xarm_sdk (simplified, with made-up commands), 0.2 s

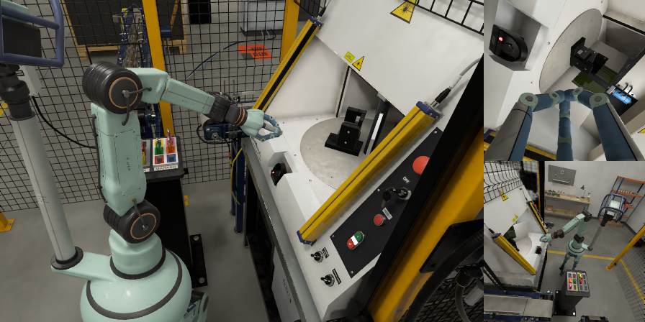R 370 -366 284, 35 -79 -51, 20 -47 86, 0, tips 0 -6 142, 6 3 142, -4 4 143. Base. Camera -564 -414 929, 75 14 -64, 20 -98 2
arm.set_servo_cartesian([370.3, -365.6, 283.7, 120.6, -0.1, 23.8])
arm.set_gripper_position(0)
arm.move_thumb(0.0, -5.7, 142.3)
arm.move_index(5.9, 2.7, 142.4)
arm.move_middle(-4.5, 3.5, 142.6)
base.move(0.0, 0.0, 0.0)

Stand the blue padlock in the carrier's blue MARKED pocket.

arm.set_servo_cartesian([370.3, -365.3, 283.5, 120.6, -0.1, 23.8])
arm.move_thumb(0.0, -1.7, 140.3)
arm.move_index(-1.1, -0.3, 138.4)
arm.move_middle(2.5, -0.5, 138.6)
base.move(0.1, -0.1, 0.0)
